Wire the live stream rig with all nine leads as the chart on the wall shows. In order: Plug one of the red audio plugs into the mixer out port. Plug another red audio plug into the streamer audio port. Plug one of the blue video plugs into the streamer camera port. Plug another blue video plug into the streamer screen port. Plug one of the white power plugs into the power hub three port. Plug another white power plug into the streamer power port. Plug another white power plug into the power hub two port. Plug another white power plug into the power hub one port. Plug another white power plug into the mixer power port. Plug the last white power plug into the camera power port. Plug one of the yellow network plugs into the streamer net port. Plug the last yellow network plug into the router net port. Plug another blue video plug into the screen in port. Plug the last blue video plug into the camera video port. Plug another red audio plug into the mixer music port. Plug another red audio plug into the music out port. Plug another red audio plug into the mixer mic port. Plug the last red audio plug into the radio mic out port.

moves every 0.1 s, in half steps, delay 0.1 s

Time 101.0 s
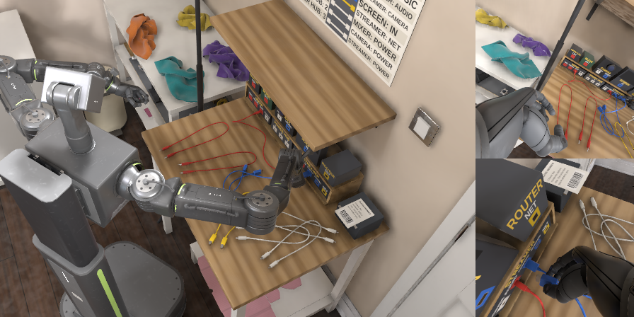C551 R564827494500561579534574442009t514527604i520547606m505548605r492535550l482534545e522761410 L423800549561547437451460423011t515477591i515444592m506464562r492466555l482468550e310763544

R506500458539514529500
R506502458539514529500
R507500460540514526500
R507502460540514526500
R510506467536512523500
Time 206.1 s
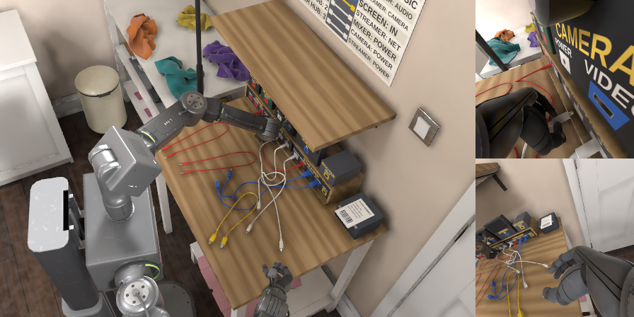C551 R533799392460547579589541521023t512522605i520557605m505557606r492534556l482533550e493760286 L545841545542591504551480417002t515472590i516453592m505462553r491464547l482465543e468770517

L506498504
L506498504
L506498504499502498500
L506498504
L505498502
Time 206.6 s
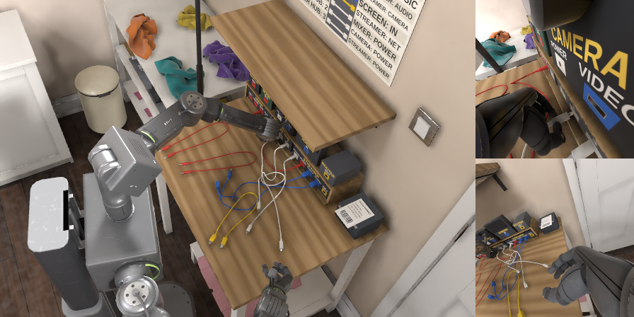C551 R533799392460547579589541521023t512522605i520557605m505557606r492534556l482533550e493760286 L547840546544590504548480415002t515472590i516453592m505462553r491464547l482465543e468770517

hold
hold
Lt502492496i502508495
Lt502491496i502509494
Lt502489495i502511493
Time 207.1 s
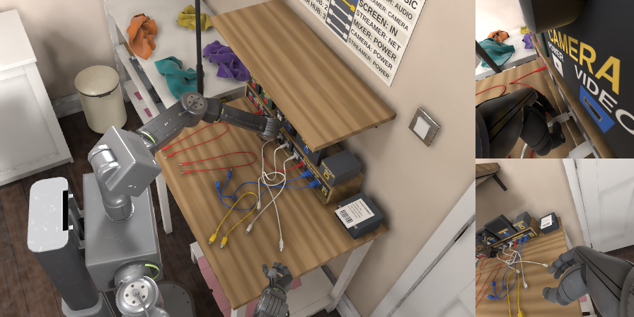C551 R533799392460547579589540521023t512522605i520557605m505557606r492534556l482533550e494760286 L547841547544590503548479415002t515472590i517453592m505462553r491464547l482465543e469770516

Lt502488495i501512493
Lt502487494i501513492
Li503513492
Lt503485492i504515490
L500498500501500497500t504478485i505521483
L502498499503498497500t505476483i506522481
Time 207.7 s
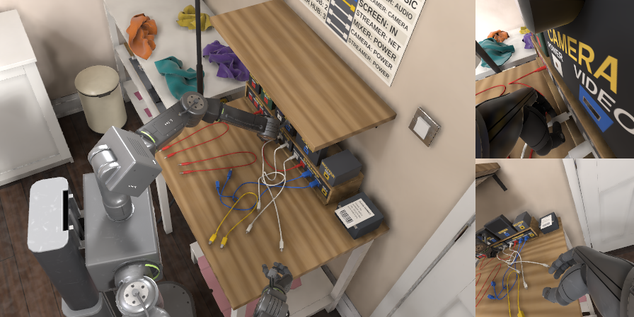C551 R533799392460547579589540521023t512522605i520557605m505557606r492534556l482533550e493760286 L547841547545589503548479415001t514471590i515453592m505462553r491464547l482465543e469770516

L504498500t505475483i506523481
L508498503503498497500t504475483
L511498504i506523480
L512498503
L512498503
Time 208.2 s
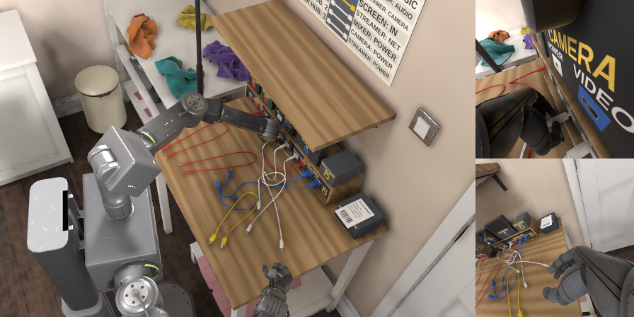C551 R533799392460547579589540521023t512522605i520557605m505557606r492534556l482533550e494760286 L548840547546589505548480415000t513470590i515453592m505462553r491464547l482465543e469771516

L513498505
L516498506
L516498506
hold
hold
